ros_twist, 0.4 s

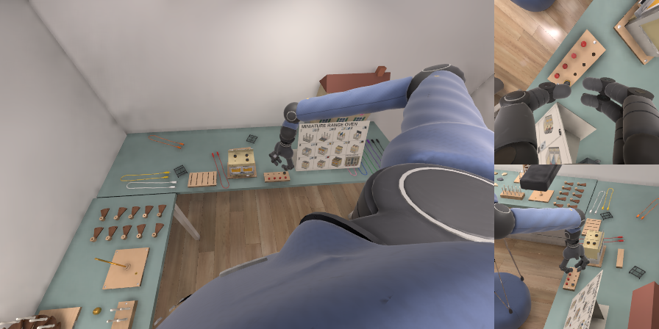R 576 -523 101, 0 0 -100, 97 22 0, 16, tips 0 -20 159, 15 18 160, -15 18 160. Base. Camera 121 -46 934, 53 -29 -79, -49 -87 0

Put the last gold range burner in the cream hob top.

twist: {linear: {x: -0.041, y: -0.062, z: -0.109}, angular: {x: 0.00, y: 0.00, z: -0.34}}
gripper: {position: 0.016}
thumb: {thumb_x: 0.000, thumb_y: 0.000, thumb_z: 0.000}
index: {index_x: 0.000, index_y: 0.000, index_z: 0.000}
middle: {middle_x: 0.000, middle_y: 0.000, middle_z: 0.000}
cmd_vel: {linear: {x: 0.000, y: 0.000}, angular: {z: 0.000}}
